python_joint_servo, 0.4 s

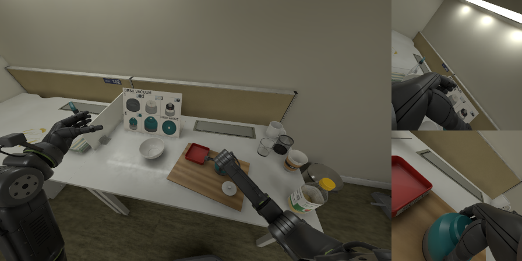R joints 18 18 -30 89 -9 -77 62, 540 -203 56, 0 0 -100, 85 -53 0, 81, tips 12 -13 102, 18 91 104, 3 90 105, -11 85 102, -24 84 88. L joints 7 19 22 144 38 -70 86, 476 254 459, 67 -73 -11, -73 -68 4, 81, tips 13 10 103, 18 -89 104, 3 -89 105, -11 -90 102, -24 -88 86. Torso joints 794. Base. Camera 135 -9 719, 72 -8 -69, -11 -99 0
right.servo_j([0.309, 0.307, -0.516, 1.551, -0.149, -1.348, 1.082])
right.gripper.move(0.081)
right.move_thumb(0.012, -0.013, 0.102)
right.move_index(0.018, 0.091, 0.104)
right.move_middle(0.003, 0.090, 0.105)
right.move_ring(-0.011, 0.085, 0.102)
right.move_little(-0.024, 0.084, 0.088)
left.servo_j([0.116, 0.325, 0.380, 2.510, 0.666, -1.218, 1.504])
left.gripper.move(0.081)
left.move_thumb(0.013, 0.010, 0.103)
left.move_index(0.018, -0.089, 0.104)
left.move_middle(0.003, -0.089, 0.105)
left.move_ring(-0.011, -0.090, 0.102)
left.move_little(-0.024, -0.088, 0.086)
torso.move(0.794)
base.move(0.000, 0.000, 0.000)

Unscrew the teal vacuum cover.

right.servo_j([0.304, 0.425, -0.556, 1.580, 0.055, -1.158, 0.826])
right.gripper.move(0.071)
right.move_thumb(0.014, 0.029, 0.105)
right.move_index(0.017, 0.068, 0.109)
right.move_middle(0.003, 0.078, 0.106)
right.move_ring(-0.011, 0.079, 0.103)
left.servo_j([0.120, 0.324, 0.375, 2.506, 0.662, -1.218, 1.504])
